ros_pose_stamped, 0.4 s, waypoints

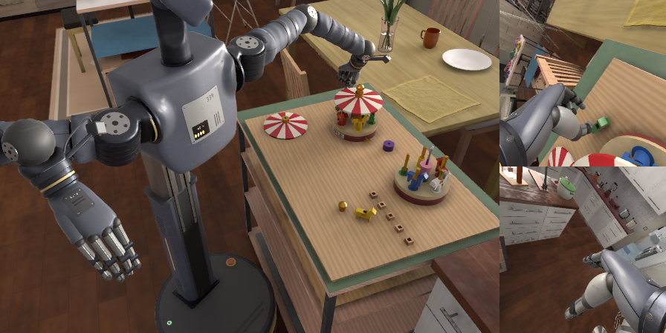R 305 -408 1329, 0 0 -100, 100 0 0, 96, tips 15 -12 123, 21 106 124, 4 106 125, -13 107 122, -28 104 102. L 102 811 964, -3 -27 -96, 69 -70 18, 17, tips 15 -25 124, 15 -69 126, 6 -43 74, -10 -40 66, -22 -39 60. Base. Camera 796 -569 1903, -51 54 -67, 76 65 -5
right_pose: {position: {x: 0.3047, y: -0.4082, z: 1.3290}, orientation: {x: -0.707, y: -0.707, z: 0.000, w: 0.000}}
right_gripper: {position: 0.0960}
right_thumb: {thumb_x: 0.0149, thumb_y: -0.0120, thumb_z: 0.1231}
right_index: {index_x: 0.0211, index_y: 0.1056, index_z: 0.1242}
right_middle: {middle_x: 0.0039, middle_y: 0.1063, middle_z: 0.1253}
right_ring: {ring_x: -0.0126, ring_y: 0.1067, ring_z: 0.1216}
right_little: {little_x: -0.0282, little_y: 0.1044, little_z: 0.1022}
left_pose: {position: {x: 0.1017, y: 0.8113, z: 0.9642}, orientation: {x: 0.919, y: 0.369, z: -0.064, w: 0.122}}
left_gripper: {position: 0.0165}
left_thumb: {thumb_x: 0.0154, thumb_y: -0.0246, thumb_z: 0.1240}
left_index: {index_x: 0.0150, index_y: -0.0692, index_z: 0.1255}
left_middle: {middle_x: 0.0058, middle_y: -0.0430, middle_z: 0.0742}
left_ring: {ring_x: -0.0102, ring_y: -0.0402, ring_z: 0.0660}
left_little: {little_x: -0.0216, little_y: -0.0394, little_z: 0.0598}
base: {forward: 0.0000, left: 0.0000, turn_left: 0.000}

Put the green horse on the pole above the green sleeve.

right_pose: {position: {x: 0.3041, y: -0.4083, z: 1.3290}, orientation: {x: -0.707, y: -0.707, z: 0.000, w: 0.000}}
left_pose: {position: {x: 0.1215, y: 0.7952, z: 0.9266}, orientation: {x: 0.919, y: 0.369, z: -0.064, w: 0.122}}
left_gripper: {position: 0.0167}
left_thumb: {thumb_x: 0.0156, thumb_y: -0.0249, thumb_z: 0.1240}
left_index: {index_x: 0.0148, index_y: -0.0689, index_z: 0.1255}
left_middle: {middle_x: 0.0057, middle_y: -0.0431, middle_z: 0.0745}
left_ring: {ring_x: -0.0102, ring_y: -0.0402, ring_z: 0.0656}
left_little: {little_x: -0.0213, little_y: -0.0395, little_z: 0.0599}
